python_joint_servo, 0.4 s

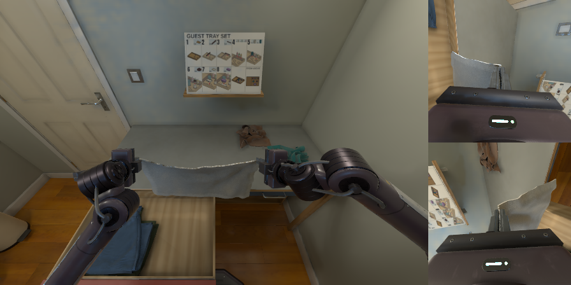R joints 29 60 -26 141 -71 -49 39, 476 -169 1105, 78 17 -60, -61 0 -79, 2. L joints -2 32 -17 141 62 -84 -116, 477 292 1104, 77 18 -61, 62 0 78, 3. Torso joints 799. Base. Head 0 43. Camera 137 0 1515, 73 0 -68, 0 -100 0
right.servo_j([0.511, 1.045, -0.446, 2.465, -1.235, -0.860, 0.676])
right.gripper.move(0.002)
left.servo_j([-0.036, 0.563, -0.299, 2.462, 1.085, -1.474, -2.030])
left.gripper.move(0.003)
torso.move(0.799)
base.move(0.000, 0.000, 0.000)
head.move(0.001, 0.750)

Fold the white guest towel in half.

right.servo_j([0.566, 1.032, -0.570, 2.436, -1.271, -0.920, 0.738])
right.gripper.move(0.000)
left.servo_j([-0.060, 0.721, -0.395, 2.440, 1.078, -1.451, -1.838])
left.gripper.move(0.000)
